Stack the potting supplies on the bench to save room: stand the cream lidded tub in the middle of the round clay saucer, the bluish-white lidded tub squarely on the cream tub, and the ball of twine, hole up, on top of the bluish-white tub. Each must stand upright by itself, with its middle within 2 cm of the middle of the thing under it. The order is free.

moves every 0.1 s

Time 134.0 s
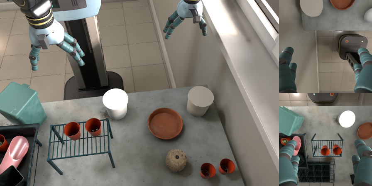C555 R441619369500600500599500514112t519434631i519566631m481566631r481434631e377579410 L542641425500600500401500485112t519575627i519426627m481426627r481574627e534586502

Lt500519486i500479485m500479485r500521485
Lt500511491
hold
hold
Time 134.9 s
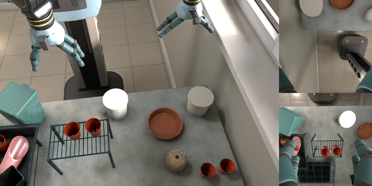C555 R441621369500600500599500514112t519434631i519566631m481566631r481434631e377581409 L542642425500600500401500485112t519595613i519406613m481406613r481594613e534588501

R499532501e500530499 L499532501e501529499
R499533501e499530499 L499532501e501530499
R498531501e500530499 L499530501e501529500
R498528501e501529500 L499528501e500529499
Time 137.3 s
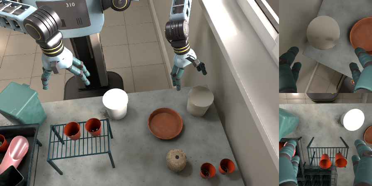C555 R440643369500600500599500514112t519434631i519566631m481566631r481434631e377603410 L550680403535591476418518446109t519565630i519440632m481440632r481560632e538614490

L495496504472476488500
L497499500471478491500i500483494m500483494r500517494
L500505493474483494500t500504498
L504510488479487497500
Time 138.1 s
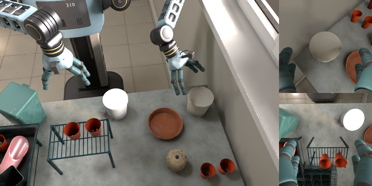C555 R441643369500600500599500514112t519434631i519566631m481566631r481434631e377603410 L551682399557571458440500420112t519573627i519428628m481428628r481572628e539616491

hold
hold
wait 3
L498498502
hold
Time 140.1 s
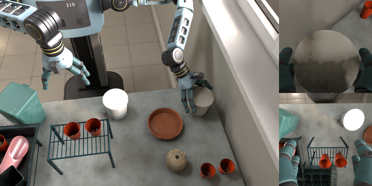C555 R441643369500600500599500514112t519434631i519566631m481566631r481434631e377603410 L563703391556571458440500420112t519573627i519428628m481428628r481572628e544637485

hold
hold
hold
L499499501t500494503i500505503m500505503r500494503
Lt500488504i500511504m500511504r500488504
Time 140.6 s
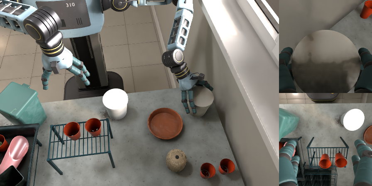C555 R441643369500600500599500514112t519434631i519566631m481566631r481434631e377603410 L563703390557571458440500420112t519570629i519430629m481430629r481570629e544638485

Lt500488503i500511503m500511503
Lt500499500i500510502m500510502r500490502
Lt500506499i500496499m500513501r500487501
Lt500506499m500512500r500488500
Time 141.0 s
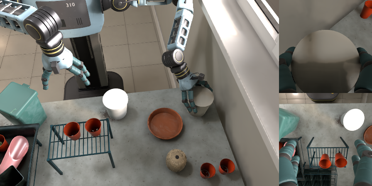C555 R441643369500600500599500514112t519434631i519566631m481566631r481434631e377603410 L563703391557571458440500420112t519569629i519434630m481443631r481556632e544638485

Lm500511500r500489500
Lt500497501i500509502m500502500r500498500
Lt500490504i500521505m500510502r500490502
Lt500484505i500530505m500520501r500480501
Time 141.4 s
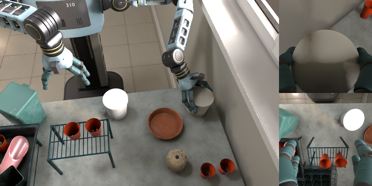C555 R441643369500600500599500514112t519434631i519566631m481566631r481434631e377603410 L563703391557571458440500420112t519567630i519438631m481449632r481551632e544638485

Lt500483505i500529504m500525501r500475501
Li500526503
Lr500476500
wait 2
L499488501
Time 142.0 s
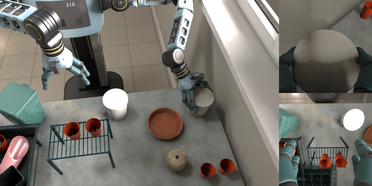C555 R441643369500600500599500514112t519434631i519566631m481566631r481434631e377603410 L563703391556571458440500420108t519565631i519441631m481451632r481550632e544638485

L497475500
L489460494
L476454488
L461460480
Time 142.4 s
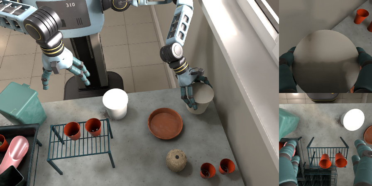C555 R440643369500600500599500514112t519434631i519566631m481566631r481434631e377603410 L559692388557571458440500420108t519565631i519441631m481451632r481550632e544636485

L449472474
L441484469
L435492465
L432495464e473543437
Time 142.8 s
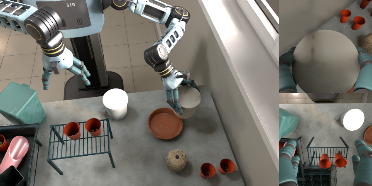C555 R441643369500600500599500514112t519434631i519566631m481566631r481434631e377603410 L543688378557571459441500419108t519565631i519441631m481451632r481550632e540663473

L434498467e476518441
L448504475e484503457
L465511484e491498474
L481511492e496497487
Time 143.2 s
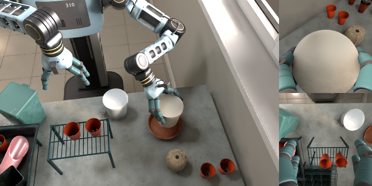C555 R440643369500600500599500514112t519434631i519566631m481566631r481434631e377603410 L527690370557571458441500420108t519565631i519441631m481451632r481550632e534668457

hold
hold
hold
hold
hold
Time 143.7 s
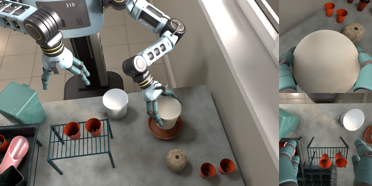C555 R441643369500600500599500514112t519434631i519566631m481566631r481434631e377603410 L526691369557571458440500420108t519565631i519441631m481451632r481550632e534667456

L499507501e501498500
L498515501e502497501
L498521501e501499502
L498521501
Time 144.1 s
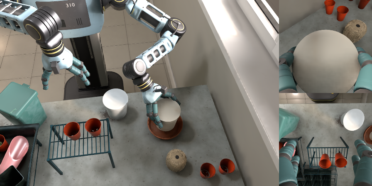C555 R441643369500600500599500514112t519434631i519566631m481566631r481434631e377603410 L526696369557571458440500420108t519565631i519441631m481451632r481550632e534666457

L499519501
L499516501
L499510501
hold
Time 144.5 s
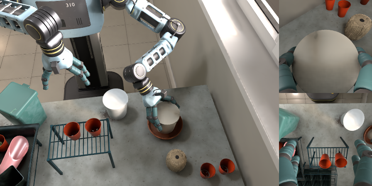C555 R441643369500600500599500514112t519434631i519566631m481566631r481434631e377603410 L526701369557571458440500420108t519565631i519441631m481451632r481550632e534667457

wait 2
Lt500493502i500512503m500511501r500488501
L499499501t499500500i500501500m500499500r500499500
L499498501t500502500i500498500m500498500r500502500
Lt500504499i500497500m500496500r500504500
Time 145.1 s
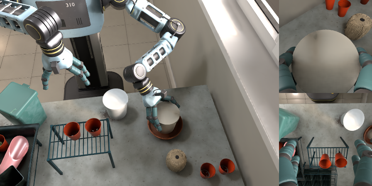C555 R441643369500600500599500514112t519434631i519566631m481566631r481434631e377603410 L526701369557571458440500420112t518568630i519438630m481448632r481552632e534667457

Lt500509495i500490498m500483498r500517498
L499497501t500511493i500488496m500476494r500522495
Lt500509494i500488495m500482495r500517495
L498496501t500500499i500495498m500491496
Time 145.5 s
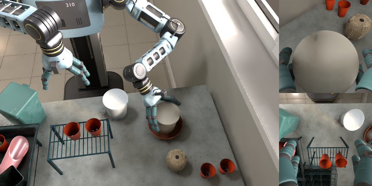C555 R440643369500600500599500514112t519434631i519566631m481566631r481434631e377603410 L526701369557571458440500420112t519577624i519427627m481429629r481569629e534667457

L494492505t500495503i500500499m500498499
L487486509i500502501e502493497
L478476515501501501500e504487495
L469468520502501502500e505479491
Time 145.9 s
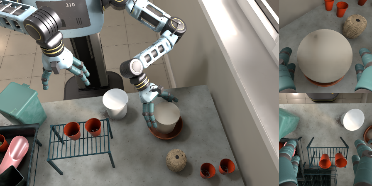C555 R441643369500600500599500514112t519434631i519566631m481566631r481434631e377603410 L522696372556571457440500420112t519573627i519427627m481427628r481572627e535666457

L459467522505503505500e503476486
L450469523508505509500e499477481
L443474523510507510500e496477477
L440478523510507510500e492476473
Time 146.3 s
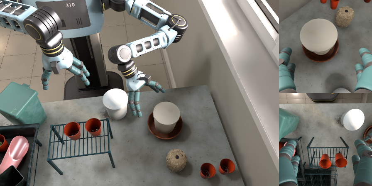C555 R441643369500600500599500514112t519434631i519566631m481566631r481434631e377603410 L506687378547578460436500423112t519573627i519427627m481427628r481572627e535659452

L438481524509506509500e490474471
L437483525507505507500e486471468
L437484527505505505500e482470467
L437485528e477468464
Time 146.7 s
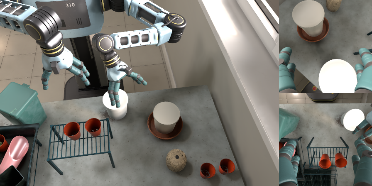C555 R441643369500600500599500514112t519434631i519566631m481566631r481434631e377603410 L487682385539584462431500427112t519573627i519427627m481427628r481572627e532650443

L439486529501503501500e471464463
Re502502499 L442488528499501499500e467462463
L451493524498500497500e468465468
L462499519498500497500e470472475
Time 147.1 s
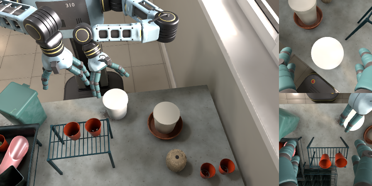C555 R440643369500600500599500514112t519434631i519566631m481566631r481434631e378603410 L469679392540583461430500428112t519573627i519427627m481427628r481572627e523639431

L476502513498500497500e480481484
Le489490492
hold
hold
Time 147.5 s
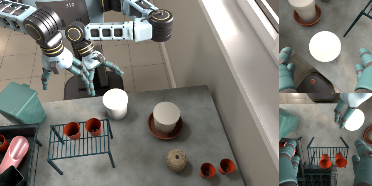C555 R440643369500600500599500514112t519434631i519566631m481566631r481434631e377603410 L465680394541582460430500428112t519573627i519427627m481427628r481572627e518635427

hold
hold
L503510497e502500502
L507522493e505498504
L513536487e509495507
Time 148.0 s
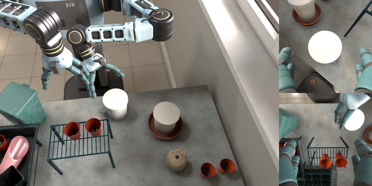C555 R440643369500600500599500514112t519434631i519566631m481566631r481434631e377603410 L466682394541582460430500428112t519573627i519427627m481427628r481572627e518635428

L517545484e509501507
L517546483e509507506
L516542485
L512534488
